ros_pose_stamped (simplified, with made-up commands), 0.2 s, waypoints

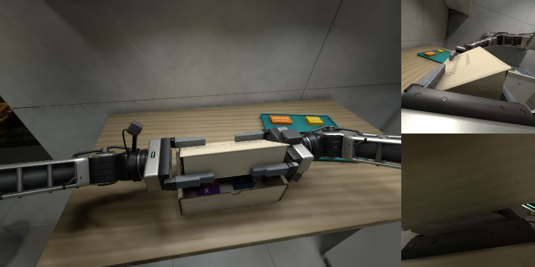R 386 -132 1000, -7 100 0, -100 -7 4, 100. L 377 -31 1001, 6 -100 1, -100 -6 5, 101. Base. Head -4 40. Camera 123 -5 1283, 77 -5 -64, -7 -100 0
right_pose: {position: {x: 0.3861, y: -0.1316, z: 0.9998}, orientation: {x: -0.508, y: 0.494, z: 0.527, w: 0.470}}
right_gripper: {position: 0.1001}
left_pose: {position: {x: 0.3773, y: -0.0307, z: 1.0006}, orientation: {x: 0.524, y: -0.469, z: 0.506, w: 0.499}}
left_gripper: {position: 0.1011}
base: {forward: 0.0000, left: 0.0000, turn_left: 0.000}
head: {pan: -0.071, tilt: 0.697}

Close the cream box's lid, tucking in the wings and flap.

right_pose: {position: {x: 0.3796, y: -0.1386, z: 0.9878}, orientation: {x: -0.524, y: 0.475, z: 0.511, w: 0.489}}
right_gripper: {position: 0.0994}
left_pose: {position: {x: 0.3721, y: -0.0273, z: 0.9882}, orientation: {x: 0.509, y: -0.490, z: 0.521, w: 0.479}}
left_gripper: {position: 0.1000}
base: {forward: -0.0001, left: -0.0001, turn_left: 0.000}
head: {pan: -0.068, tilt: 0.697}
